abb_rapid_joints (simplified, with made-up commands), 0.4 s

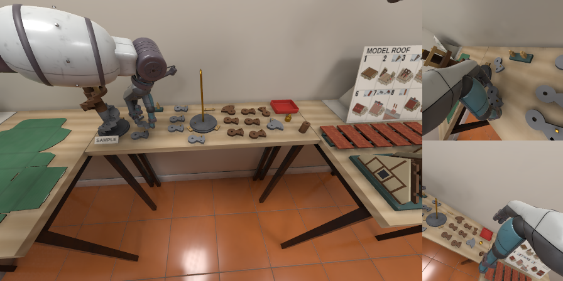R joints 152 65 -72 115 -90 99 -131, 622 -306 428, 0 0 -100, 100 0 0, 119, tips 21 -14 152, 30 130 154, 6 130 155. L joints 144 40 -114 105 80 -101 116, 727 235 54, -26 2 -96, -49 -86 11, 41, tips 22 -16 153, 22 -100 155, 8 -55 81. Torso joints 284. Base. Camera 256 -5 432, 68 -4 -73, -6 -100 0
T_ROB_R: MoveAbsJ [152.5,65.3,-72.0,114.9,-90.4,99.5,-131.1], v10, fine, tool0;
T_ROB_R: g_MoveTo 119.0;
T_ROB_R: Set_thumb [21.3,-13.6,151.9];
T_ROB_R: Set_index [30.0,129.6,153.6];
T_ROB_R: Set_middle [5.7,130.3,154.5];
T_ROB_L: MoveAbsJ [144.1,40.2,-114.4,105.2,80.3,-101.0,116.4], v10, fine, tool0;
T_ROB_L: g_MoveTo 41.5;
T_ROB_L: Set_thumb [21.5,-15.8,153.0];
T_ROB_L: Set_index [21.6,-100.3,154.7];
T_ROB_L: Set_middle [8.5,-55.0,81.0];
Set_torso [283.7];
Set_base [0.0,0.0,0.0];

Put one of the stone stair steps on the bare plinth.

T_ROB_R: MoveAbsJ [152.4,65.4,-72.1,115.1,-90.5,99.4,-131.1], v10, fine, tool0;
T_ROB_R: Set_thumb [21.2,-13.5,151.9];
T_ROB_R: Set_index [30.0,129.5,153.6];
T_ROB_L: MoveAbsJ [145.8,42.2,-114.8,111.7,74.1,-95.8,104.1], v80, fine, tool0;
T_ROB_L: g_MoveTo 26.3;
T_ROB_L: Set_thumb [21.2,-20.8,153.4];
T_ROB_L: Set_index [21.8,-95.1,154.5];
T_ROB_L: Set_middle [8.4,-55.0,80.9];
Set_torso [285.0];
